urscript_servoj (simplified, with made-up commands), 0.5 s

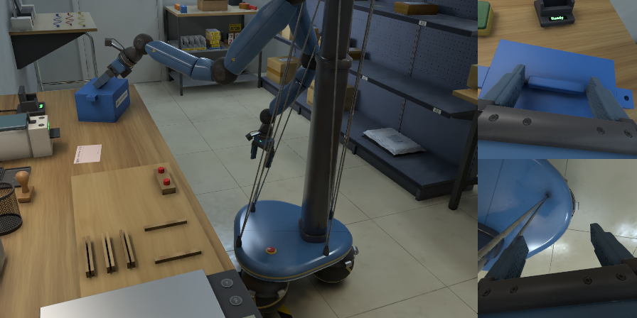R joints 0 -32 72 3 -34 137, 120 -208 527, 10 3 -99, 64 -77 4, 94. L joints -19 32 77 -14 -60 -163, 756 30 978, 77 -5 -64, -6 -100 0, 92. Torso joints 680. Base. Camera 264 1638 1465, -2 -89 -45, -100 1 2
right: servoj([0.0047, -0.5512, 1.2483, 0.0606, -0.5956, 2.3904])
right: rq_move(0)
left: servoj([-0.3332, 0.5509, 1.3446, -0.2391, -1.0464, -2.8434])
left: rq_move(4)
set_torso([0.680])
set_base([0.000, 0.000, 0.0000])

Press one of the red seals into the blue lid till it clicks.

right: servoj([0.0031, -0.5514, 1.2486, 0.0604, -0.5954, 2.3921])
left: servoj([-0.3319, 0.5793, 1.4572, -0.2360, -1.1863, -2.8638])
left: rq_move(113)
set_base([0.000, 0.000, -0.0001])
